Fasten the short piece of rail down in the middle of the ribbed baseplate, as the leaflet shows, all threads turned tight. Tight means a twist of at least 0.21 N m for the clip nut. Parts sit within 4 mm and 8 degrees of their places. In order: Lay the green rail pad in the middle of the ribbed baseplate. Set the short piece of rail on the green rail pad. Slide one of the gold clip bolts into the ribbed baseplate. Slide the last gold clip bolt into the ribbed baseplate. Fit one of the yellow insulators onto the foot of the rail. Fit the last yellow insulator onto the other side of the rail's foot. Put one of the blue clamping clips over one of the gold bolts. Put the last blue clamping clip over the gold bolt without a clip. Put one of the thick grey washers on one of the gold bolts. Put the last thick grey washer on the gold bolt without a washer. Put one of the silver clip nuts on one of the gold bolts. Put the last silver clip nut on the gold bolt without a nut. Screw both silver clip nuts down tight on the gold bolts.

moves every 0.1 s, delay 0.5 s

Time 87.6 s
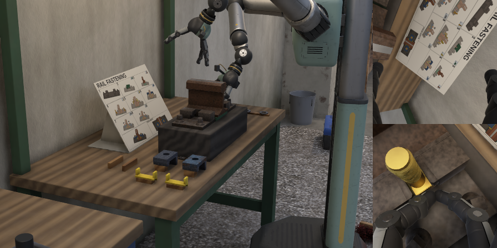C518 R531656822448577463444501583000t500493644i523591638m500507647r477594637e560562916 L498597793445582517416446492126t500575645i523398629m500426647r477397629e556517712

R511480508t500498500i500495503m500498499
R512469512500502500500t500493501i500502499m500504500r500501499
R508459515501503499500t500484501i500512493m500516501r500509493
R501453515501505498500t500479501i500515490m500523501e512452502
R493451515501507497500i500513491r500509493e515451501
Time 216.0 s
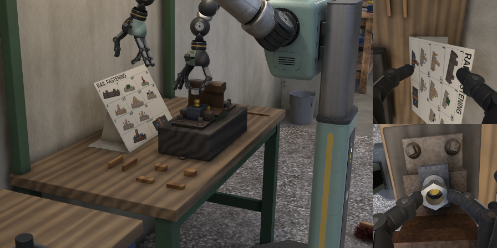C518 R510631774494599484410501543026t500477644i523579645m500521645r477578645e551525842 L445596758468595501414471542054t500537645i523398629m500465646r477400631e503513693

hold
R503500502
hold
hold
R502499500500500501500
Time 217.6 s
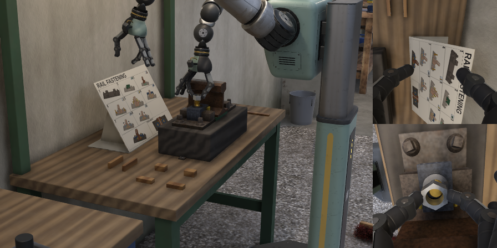C518 R511637775491598484410498544026t500477644i523579645m500521645r477578645e550528842 L445596758468595501414471542054t500537645i523398629m500465646r477400631e503513693

Rt500514495i500499500m500477491
Rt500505499i500499500m500492498
Rt500499500i500501500m500500501
Ri500501500m500501500
Rt500499500
Rt500499500m500500499
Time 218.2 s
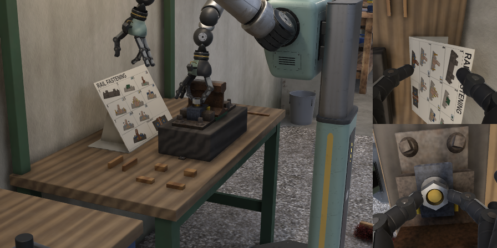C518 R511639775491598484410498544029t500476644i523579645m500523646r477578645e549529842 L445596758468595501414471542054t500537645i523398629m500465646r477400631e503513693

Rt500497500m500501499
R501498500t500493500i500508496m500505500r500508496 L503500501t500499500m500501500r500498498
R502488501t500493500i500514492m500507500r500514492e505490499 L513503502501500499500t500495500m500505500
R502475503i500517489m500505501r500514492e510482501 L524507503501499497500
R504463504500501500500i500515489r500513491e515479506 L535511505502499495500t500499500m500500501
R505455507500503500500i500511492r500512491 L543515507503499494500t500496499i500501501m500506499r500498498
R507453512500504499500i500507494 L546518507503498493500t500499500i500499500m500501500r500497497
R509455518500505498500i500504497r500506495 L547518507503498491500t500496500i500501500m500506499e496507494
R514465529500507498500 L547518507504498491500t500491498i500504503m500513497r500500499e496507494
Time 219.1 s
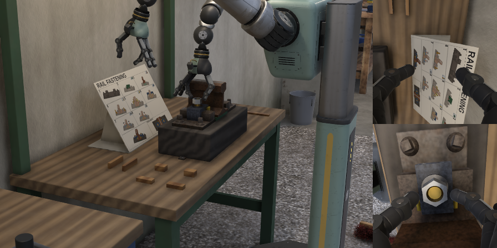C518 R511634775491598484410498544042t500469644i523590639m500529646r477590639e551525843 L450598758470595501413472541048t500534645i523398629m500468646r477400632e503513692

R519477539500507498500i500503497 L547518507504498491500t500499500i500500499m500499500r500497498e495509494
R522487545499507498500t500500501i500502498r500501499 L548518507504498490500i500498498r500497498e494511496
R523495547499507498500 L547518508503498490500t500504501i500494495m500492502r500497498
R524500548500508498500i500502498 L547520508503498491500r500496496
R523505545500508498500 L545523509503499491500i500496496
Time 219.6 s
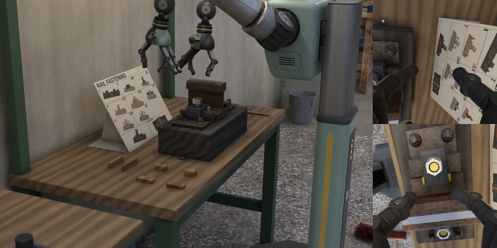C518 R515611784491598485414500551044t500468644i523601631m500530647r477601630e565513851 L474608762483598507409482537038t500530644i523401632m500474646r477401633e502517687

R520516540500507498500 L540525510503499492500i500498498r500497497
R516527533500507498500 L534527512503499493500
R509537518500506498500e498518512 L523526512502499495500e490514516
R502540503500505499500 L512522510501499497500e492511515
R499535493501504499500 L505513505e495507509
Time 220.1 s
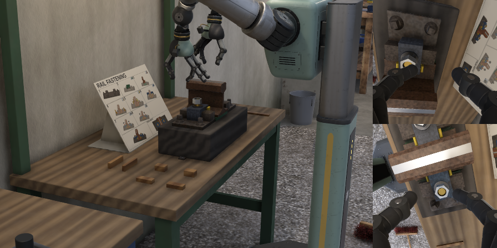C518 R527609809492598484423503563044t500468645i523601631m500530647r477602629e584515871 L500620766500599512406496533043t500531645i523399630m500470647r477401632e498523687

R497525489 Lr500496496
R498512492
hold
hold
R501499500
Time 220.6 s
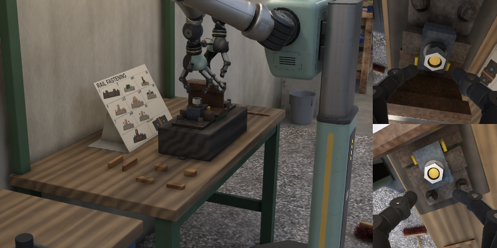C518 R531627817493599485430506571044t500468645i523601631m500530647r477602629e582524877 L511632772507599515405502531043t500531645i523398630m500470647r477400632e493530694

hold
hold
hold
R500499498 L501500498
hold
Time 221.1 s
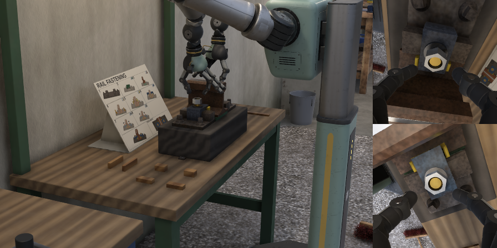C518 R530631815493599486430505571044t500468645i523601631m500530647r477602629e579526876 L511632772507599515405502531043t500531645i523398630m500470647r477400632e493530694

hold
hold
R500505500499501500500 L502504502501500500500
R500511499 L503509503
R500515498499500500500 L502513503501499501500
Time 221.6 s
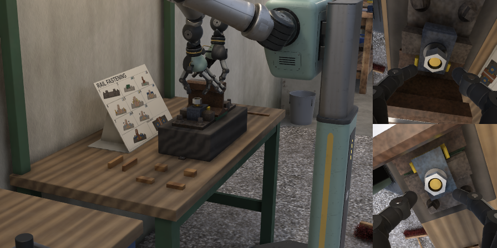C518 R530631815493599486430505571044t500468645i523601631m500530647r477602629e579526876 L511632772507599515405502531043t500531645i523398630m500470647r477400632e493530694

R499515497t500503500i500502498m500498500 L502514503t500499500m500502500r500497497
R500513497t500506500m500495500 L502514502t500496500m500505500
R501510497500499501500 L502511501
R501506498500500501500t500506500m500495500 L502505501t500496500m500505500r500497497
R501502499500504500500t500502500m500499500 L501501500500504500500t500496500m500504500
R501499500499523496500t500506498i500501499m500492498r500498502 L501499500502523504500t500496500e501497501
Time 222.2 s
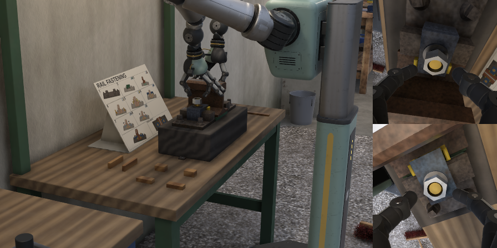C518 R529636814493599484430507571044t500468645i523601631m500530647r477602629e576530876 L511636773507598517405501530043t500531645i523398630m500470647r477400632e492533696

R501499500497543493500t500511496i500498501m500484495r500495504 L501499499503543507500m500506499r500497497
R501499500496553492500t500515495i500495504m500478492r500494505e500507504 L501499499504553509500t500491498i500505504m500514496r500499499e503492503
R501499500496555491500t500512496i500494505m500483494r500494505 L501499500504554509500t500486496i500506505m500522492r500502502
R502499499496555491500t500511497i500495504m500484495r500494505 L501499500504555509500t500487496i500506505m500519493r500505504
R502499499496555491500i500497502m500485496r500493505e500508503 L501499500505555509500t500489497i500506505m500516495r500506504e503493503
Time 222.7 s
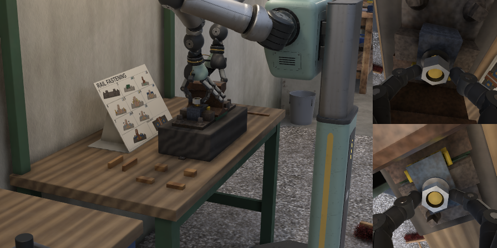C518 R529640814492598484435507576033t500474645i523600631m500525647r477602629e574532876 L512641774507598517407501536032t500527645i523398630m500476647r477401633e491535698

R502499499496554491500t500510497i500497502r500493505 L501499501505554509500t500491497i500506505m500513496r500506504
R501499498496554491500m500486496r500493504 L501499501505554509500t500492498i500507505m500512497r500505503
R501499499496555491500t500509497i500497502m500486496r500493504e500508502 L501499501505555510500t500493498i500507504m500510498r500507504e503493504
R501499499496555491500t500508498m500488497r500493504 L501499501505555510500i500504503r500507504e501498502
R501499499496554492500t500507498m500489497r500493504 L501499501505554509500i500505503r500507504e498506498
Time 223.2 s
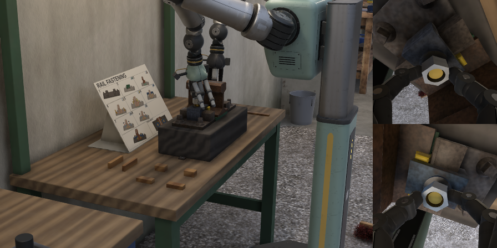C518 R529640814492599485529517594028t500477644i523592638m500522645r477595636e575536878 L511641773507598516480485597028t500525645i523403634m500479646r477405636e492531699

R501499499496555492500t500505499m500492498r500496502 L501499500504555509500t500495499m500508498r500504502
R501499498496555491500t500502499i500501500m500497499r500501499 L501499500504555509500t500499499i500502501m500503499r500499499
R501499499497546492500t500499500m500500499r500504498e498505501 L502499501504547507500t500501500i500498498m500500499r500496498
R501500499499509498500m500501500 L501499500501509501500i500497498m500499500
R501500499502468505500t500499500m500501500 L501500499498468495500t500501500e498504499
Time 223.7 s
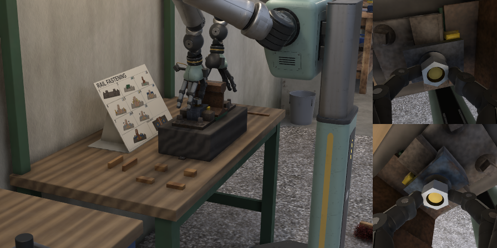C518 R529640814493599485597510522028t500477644i523588641m500522646r477584642e575540880 L511640774507598517574484565029t500525645i523411640m500478647r477415642e493529700

R501500500504449509500t500499500m500501500 L501500499497449492500t500502500m500499500
R501499500504446509500t500497500m500503500e500492497 L501499499496446491500t500504500m500498500
R501499500504446509500t500496500m500503500 L502499499496446491500t500504500m500497499
R501499500504446509500m500503500 L501499499496446491500t500503500e497508498
R501499499503446509500m500501500 L501500500496446491500m500499499
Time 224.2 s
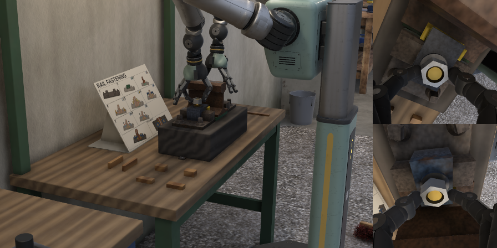C518 R529640814493599484594501467031t500475645i523587641m500524646r477586641e574542880 L511640774507598517598490515031t500525645i523413641m500476647r477413641e493528700

R501499500503446509500i500504497r500507495e500492497 L501500500496445491500i500495496m500499500r500494496e497507499
R501500500504446509500i500510492r500512492 L501500500496445491500i500490493r500490493
R501500500504446509500i500510493r500513491 L501499499496447491500i500489492r500489492
R501499499504445509500r500510493e499492496 L501499499496446491500i500491493r500491493e498506499
R501499500504445509500t500501500i500512490m500499500r500507494 L501499500496445491500t500499500i500493495m500501500r500492494
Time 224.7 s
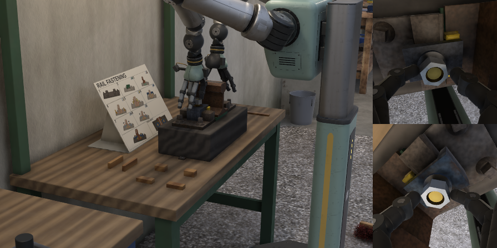C518 R529640814493599485576515563039t500472645i523587642m500528646r477586641e575538879 L511640774507598517537481591038t500529645i523412640m500473646r477413641e492533698

R501499500504445509500t500505500m500496500 L502499500496445491500t500495500m500504500
R501499500503449508500e499493496 L501500500496449492500e498507499
R501499499502469505500m500496500 L501500500498469495500t500495500m500504500
Rm500496499r500502498 L501499500t500499500m500501500
Rt500508497i500501499m500487496r500499500 Lt500494498i500501501m500510497r500501500
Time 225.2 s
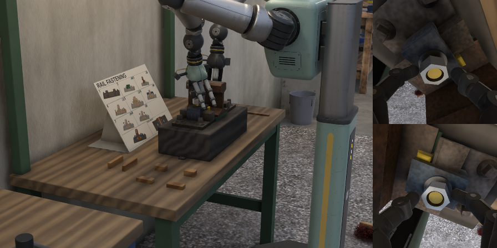C518 R529640814493599485483514598039t500471645i523595636m500528646r477600631e574533877 L511640774507598517438491578040t500530645i523401632m500472646r477401633e490536697

R501500501500500500500t500514495i500498501m500478492r500496503 Lt500489496i500504504m500518494r500504503
Rt500511497i500495504m500484495r500494505 Lt500486496i500507506m500521493r500506505
R502499500t500508498i500495504m500488497r500495504 Lt500487496i500508506r500506504
Rt500509497i500496503m500487496r500496503 Lt500485495i500507505m500522492r500504503
Rt500512496m500482494 Lt500485495i500506504m500523492r500503502
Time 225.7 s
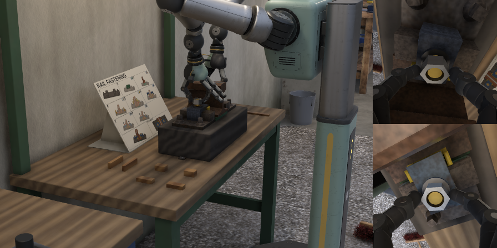C518 R529640814493599485430506572033t500474645i523598633m500525646r477600632e574531876 L512640774507598517405501530033t500526645i523398630m500475646r477399631e490538696

R502500501t500513496i500498501m500480493r500497502 L501500499t500484495i500507504
R502500501500504499500t500514495i500498501m500479492 L501500498500503501500i500507504r500501500
R502500501498523496500t500515495m500478492 L501500498501522504500i500507504
R502500501497543493500i500497502r500499500 L501500499503543507500i500507504e502494503
R503500501497553491500i500495503m500479493r500499501 L501500499504553509500t500485495i500507503
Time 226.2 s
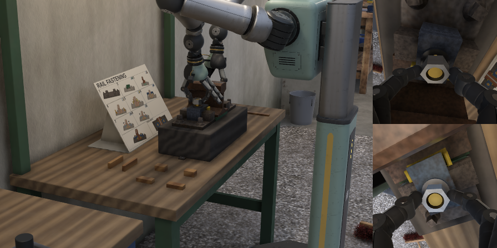C518 R529640814492598484430506571030t500476644i523591638m500523646r477592638e574531876 L512641774507598517405501531030t500525644i523408637m500477646r477410640e490538696

R504500500496555490500r500498501e500508504 L500500499504555510500
R504500500496556490500t500514496i500498501r500496502e501507504 L499500499504556510500t500487496i500504502m500521493
R504500499496555491500t500513496i500499501m500480494r500498501e500508504 L499500500505554510500
R504500498496555491500i500499501m500481494r500497501e500509505 L501499500505554510500t500488496m500518494
R504500497495555491500t500513496i500499500m500483495r500497502e500510504 L501499500505554510500m500517494
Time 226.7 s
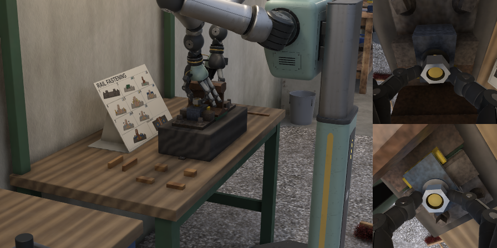C518 R528640814492598485466512593028t500476644i523588641m500522645r477588640e574534877 L512641774507598517426494567028t500524644i523417643m500477646r477416643e490536697

R503500497495555491500t500511496i500503498m500484495r500496502e500510504 L501499500505554509500t500489496m500516495
R503500496495555491500t500511497m500485496r500496502 L501498500505554509500m500515496
R502499496496554491500t500510497i500499500r500498501 L501499500505554509500t500490497e503493504
R502499496496555491500t500507498i500498501m500489497 L501499500504554509500t500492498m500512497r500496497
R501499495495555491500t500502500i500499501m500496499r500501500e499508502 L501499500504555509500t500498500m500504499r500498499
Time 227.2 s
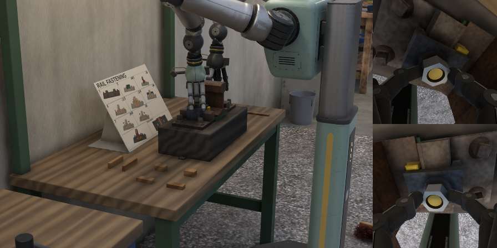C518 R529640815493599486565516575028t500476644i523585643m500522645r477584642e575538879 L511641773507598517521482596027t500524644i523422645m500478645r477417643e492532698

R501499495496548493500t500499500m500500499e499506501 L501499500504548508500t500501500m500500499r500499500
R500499496499510499500m500500499r500501500e498501499 L501499499501509502500
R500499497502469505500t500499500m500500499e498496497 L501499498498468494500t500502500m500500499
R500500498503449508500t500499500i500500499 L500500498497449491500t500502500
R500500498503446509500t500498500i500501499m500502500 L501500498496446491500t500504500i500495498m500498500r500497498e496509496
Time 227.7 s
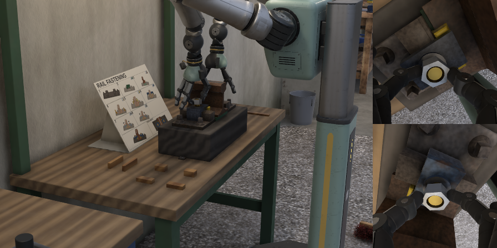C518 R529640815493599485598504482028t500477644i523584642m500523646r477581644e575542881 L511641774507598517595488530027t500523644i523422645m500478646r477417644e493528700

R501499499503446509500t500498499i500500499r500500499 L502499499496446491500t500504500
R501499499504447509500i500501499r500501499e499492496 L501499500496446491500m500498501e497507498
R501499499504445509500t500498500i500507495r500507496 L501500500496445491500t500502500i500499499r500500501
R501499500504445509500i500514490m500501501r500514491 L501500499496446491500t500501500i500491495r500493495
R500499500503445509500r500514490e500492497 L501499499496445491500i500486491r500490493e497507498
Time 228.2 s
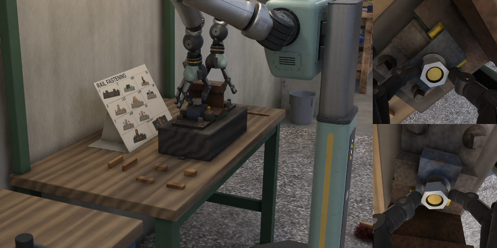C518 R529640814493599484599508507034t500473645i523585643m500525646r477583644e575540880 L511641774507598517584484553033t500526645i523422645m500475645r477416643e493530699

R501500500503445509500i500517488 L501499500496445491500i500484489r500493495
R501499500504445509500t500499500i500515489r500508494 L501499500496445491500m500499500r500488491
R501499500504445509500t500501500i500512490m500498500r500510492e499492495 L501500500496445490500t500499500i500491492m500501500r500490491e498507499
R500499499503446509500t500504500m500495500 L501499500496446491500t500495500m500504500r500492493
R501499499503453508500m500495500 L501499500497453492500
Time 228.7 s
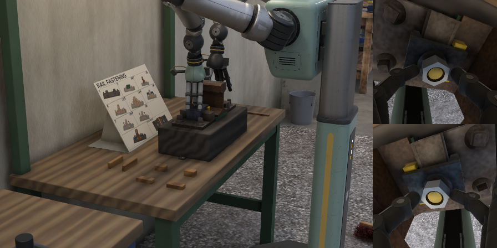C518 R529640814493599484544517588038t500471644i523586642m500527646r477591638e575536878 L511641773507598517496483598039t500530645i523413641m500473646r477412640e491535697

R502499500501491502500t500499500m500499500r500502498 L501499499500491499500m500504500
R501499500498532495500t500505499i500498501m500492498r500499500e499504502 L501500499502532506500t500498500i500496496m500503500e501495503
R501500500496551492500t500511497i500494505m500483494r500496503 L502500500503551509500t500493498i500498498m500511497r500499499
R502500500496554491500t500516495i500494505m500475490r500494505 L501499500504554509500t500487496i500501501m500519493r500502502e503492504
R502500500496555491500i500494505m500478491r500494505 L501499499504555509500t500486495i500504503m500520492r500505504
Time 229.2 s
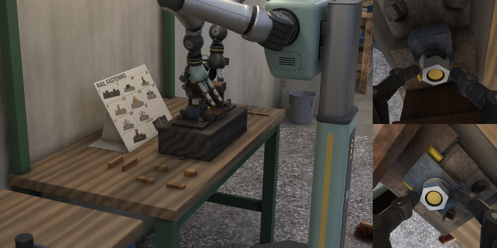C518 R529640814493598484446510583035t500472645i523602630m500525647r477601630e575532876 L512641774507598517412498548035t500528645i523402633m500474646r477401633e490538696

R501499499497555491500t500515495i500494505m500479492r500494505e499507503 L501499499504555510500t500486496i500505504m500519494r500506505
R501499499497554491500i500493505m500481494r500493505 L501499500504553509500t500488497i500505504m500517495r500506505
R501499498496555491500t500514496i500493504r500493504 L500498500505554509500i500506504m500515495r500505504e503493503
R501499499496555491500t500513496i500493504r500493504 L500498500505555509500t500489497i500504502m500515496
R501499499496555491500t500511497i500493504m500482494r500493504e499506501 L501499501505555510500t500491497i500503502m500513497r500503502
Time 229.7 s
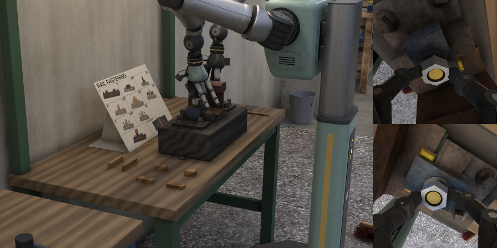C518 R529640814493598484509516598028t500475644i523597633m500521645r477598633e575536879 L511641774507598517461487591027t500524644i523404635m500479646r477402634e491535697

R501499499496555491500t500510497i500493504m500483494r500493504 L501499501505555510500t500492497i500504502m500511497
R501499499496555491500t500507498i500496502m500488496r500496502 L501499500504555509500t500495498m500508498e503492504
R500499499497555491500t500502499i500501499m500496499r500501499 L501499500504555509500t500498500i500501500m500503499r500498499
R501499500497546493500t500499500i500505497m500501500r500504497 L501499500504547508500t500501500i500497498m500500499
R501499499499509499500e500500500 L501499500501509502500i500497498
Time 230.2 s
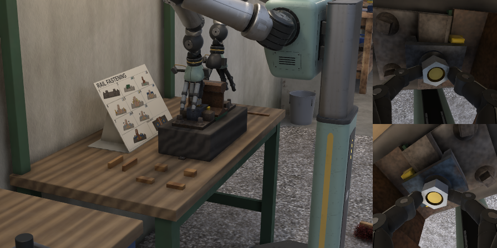C518 R529640814493599485590513542027t500476644i523588640m500521646r477588639e575540880 L511641773507598517558482579027t500524645i523411640m500479646r477410639e492531699

R501500500502468505500t500499500m500501500 L501499499498468494500t500501500i500498499m500500499
R501500500504449508500t500499500m500501500 L501500499497449491500t500502500e497508496
R501499499504446509500t500497500m500503500r500501500 L501500498496446491500t500504500m500498500
R501499499504446509500t500497500e499493497 L502499499496446491500t500505500m500497500
R501499500504446509500t500497500 L502499500496446491500m500497500
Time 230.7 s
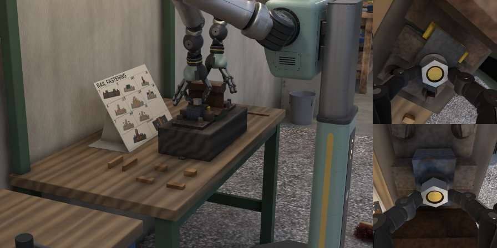C518 R529640814493598484589499455030t500475644i523586641m500523646r477586640e575543881 L511641774507598517600493501030t500525645i523413640m500477646r477411640e493528700

R501499500503445509500m500501499e500491497 L501500500496445490500e498506499
R501500500503445509500t500499500i500505497m500501500r500504497 L500500500496445490500i500495497r500495496
R501499500504446509500i500509495r500508495 L501499499496446491500t500499500i500491493m500500501r500492494
R501499500504445509500i500511492r500511492e499492496 L502499499496445491500t500499500i500490492r500492494
R500499499503445509500i500509493r500510493 L501499500496446491500i500492493m500500501r500491493
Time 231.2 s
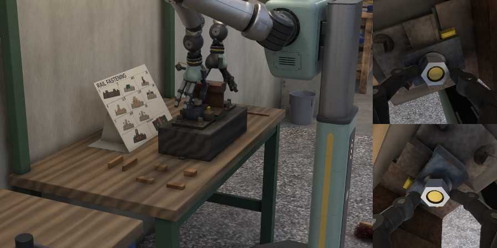C518 R529640814493599485583514554037t500472644i523588640m500526646r477588639e574539879 L512641774507598518546481587038t500530645i523411640m500473646r477411640e492532698

R501500499503446509500t500501500i500506495m500499500r500508494 L501499500496446491500t500498500i500493494m500501500r500493494e498506500
R501500500504446509500t500504500m500496500 L501499500496446491500t500495500m500504500
R501499500504449509500e499492495 L501499500496449491500t500495500m500505500
R501499500502469505500m500496500 L501500499498469495500t500498500m500502500r500499499
Rt500501500m500496499 L501500499499490498500t500493498i500502502m500510497r500501501
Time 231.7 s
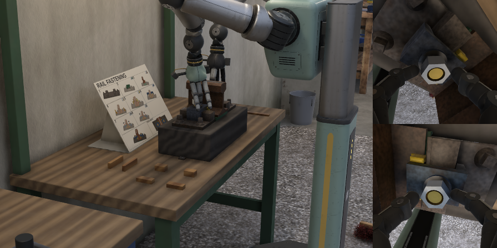C518 R529640814493599484503516599039t500471644i523598634m500527646r477597634e575535878 L512641774507598518455487589040t500530645i523403634m500472647r477403634e490536696

R501499500500499500500t500507498i500498502m500487496r500497503 Lt500488496i500504504m500518494r500504504
Rt500514496i500495505m500478492r500494505 L501499500500500500500t500485495i500506505m500521492r500507506
Rt500516495i500492507m500477491r500492506 Lt500488497i500506505m500517495r500508506
Rt500516495i500493506m500477492r500493505 Lt500493499i500506505m500510498r500507505
R502499499t500513496i500494505m500480493r500494505 Li500506505m500509498r500506505
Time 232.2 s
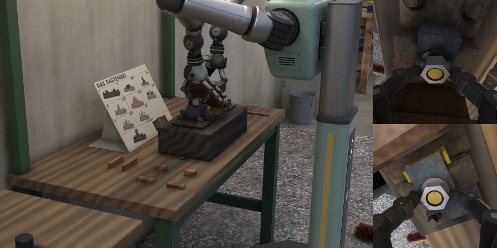C518 R529640814493599484430506572035t500473645i523602630m500525647r477603629e574532876 L511641774507598518405501530033t500527645i523398629m500475647r477398630e490539696

Rt500508498i500494505m500487497r500493504 L502499500t500494498i500507505r500507504
Rt500506499i500495504m500490498r500493504 L502498500t500494498m500509497r500507504
Rr500493504 Lt500495499i500502502m500508498
Rm500489497r500493504 L502499500i500502501m500507498r500505503
Rr500493504 Li500501500
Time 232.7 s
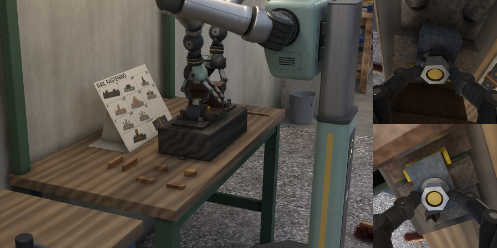C518 R529640814493599484431506572031t500475644i523594636m500523646r477594636e574532876 L511641774507598517405501530030t500525645i523405636m500477646r477408637e490539696

Ri500499500r500493504 Li500498499m500506498r500502501
R501500500r500494503 Lt500495498i500494496r500499499
R501501500i500498501 L502500500
R501501500499512498500i500495503 L502500500501512502500i500495496m500505499r500497498
R501501500498534495500t500507498i500494503m500488497 L501500500502534506500t500495499m500506499r500498499e501494504
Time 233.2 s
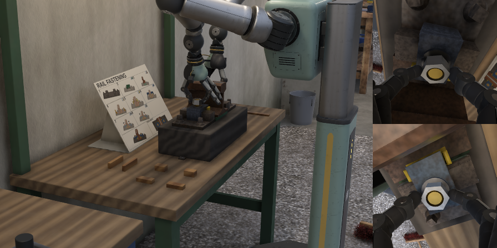C518 R529640814493599484431506572032t500474645i523589640m500524646r477585642e574532876 L512641774507598517405501530030t500526645i523412641m500477646r477416642e490539696

R501501500497548492500t500509497i500496502m500486496 L501500499503549509500t500494499i500498498m500508498r500501500
R502500499496554491500t500510497i500497501m500485495 L501499499504554510500t500493498i500498499m500510497r500504502
R501499499496554491500t500510497i500497501m500485495e500507503 L501499499504554509500t500493498i500498499r500505503e502493502
R501499499496554492500t500511497m500483495 L500499499504554509500t500491498i500498499m500511497r500505503
R501499499497554492500t500512496i500497501m500482494 L500499500504554509500
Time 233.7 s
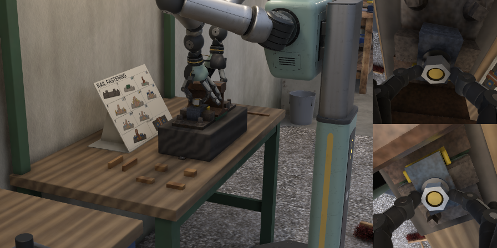C518 R529640814493599484441508580031t500475645i523585642m500523646r477578645e574533877 L512641774507598517410499543029t500525644i523410639m500478646r477415641e490538697

R501499499496554491500m500483495 L501499500504554509500i500501500m500511497r500503501e503493504
R501499499496555491500t500511497m500485495e500507503 L501499501505554509500m500510497
R501499498496554491500t500509497m500486496 L501500501505554509500t500494498m500509498
R500499498496555491500 L500499500505555510500t500495498i500497498m500508498
R500499499496555491500t500508498m500487497e500507502 L500499500505555509500t500496499i500494496r500498499e503492504
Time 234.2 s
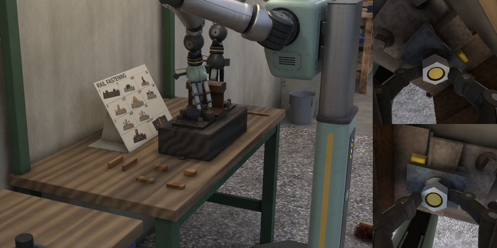C518 R529641814493599485539517591028t500476644i523579644m500521646r477578645e574538879 L512641773507598517490484598027t500524645i523410640m500479646r477420644e491534698

R501499499496554492500t500504499m500493498 L501500501504554509500t500498499i500497498m500504499r500499500
R501499499497555491500t500499500m500499499 L501499501505554509500t500500501i500501500m500501500r500501500
R501499500498530495500m500500499 L501499500503529505500t500501500m500499500r500501500
R500500500501486502500t500499500e499497498 L501500499499487498500
R501500499503456507500t500499500m500500499 L501500499497457493500t500501500m500499500e498506499
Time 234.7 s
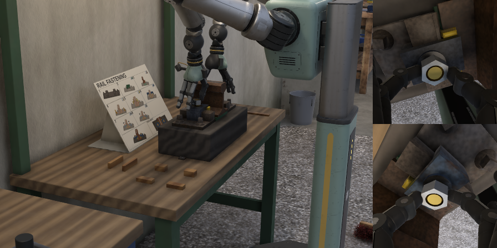C518 R529641814493599484599509512028t500477644i523578645m500522646r477578645e574542880 L511641773507598517581485557028t500523645i523415643m500477646r477422645e493530699

R501499500504447509500t500498500m500501500 L501500499496447491500t500502500i500494497r500498500
R501499500503445510500t500496500m500502500 L502499499496444490500t500505500i500492495m500496500r500495498
R501499500503446509500t500496500m500502500e500492497 L501499499496446491500t500505500i500492495e497507497
R501499500504445509500 L501500499496445491500t500505499m500497499
R501499500504446509500t500499500 L501500500496446491500t500502500i500490494m500499500r500493496
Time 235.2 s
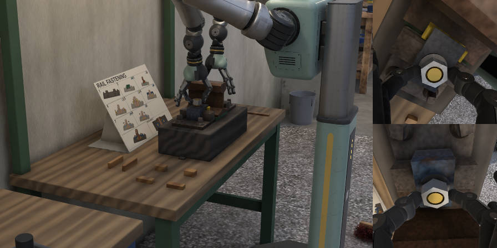C518 R529641814493599485597503476031t500476644i523578645m500524646r477578645e574542880 L511641774507598517597489523031t500524645i523420646m500475647r477422644e493529700

R501500500504445509500i500509495r500509495e499493497 L501499500496445491500i500486490m500501500r500488493e497507499
R500499499503447509500i500517491r500515491 L501499500496447491500t500499500i500488492r500485490
R501499499503446509500t500499500i500517490m500501500r500517490 L502499500496446491500i500487490m500501500r500487491
R501499500503446509500i500512492r500514491e499492496 L502499500496446491500r500491493e499506499
R501500500504446509500t500503501i500511491r500512491 L501499499496446491500t500497500i500491493m500503500r500494495
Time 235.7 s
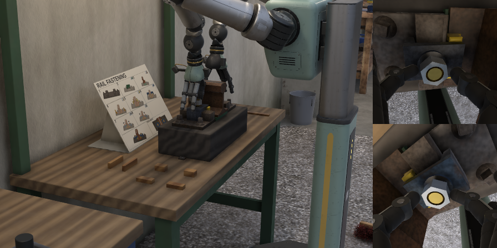C518 R529641814493599485569516571038t500471644i523578645m500527646r477578645e574538879 L512641774507598517526482595041t500530645i523417644m500471646r477417643e491534698

R501499499504446509500t500504501 L501499499496446491500t500495500m500505500
R501499500502470505500 L501500500498471495500t500495500
R501499500499514498500t500501500m500498500 L501500500501515503500t500498500m500502500e501495503
R501500500497544493500t500506498i500498502m500490498r500499501 L501499500503544508500t500494498i500502502m500508497r500502502
R501500500496554491500t500512496i500494505m500481495r500495504e499507502 L501499500504553509500t500488496i500506505m500518494r500505504
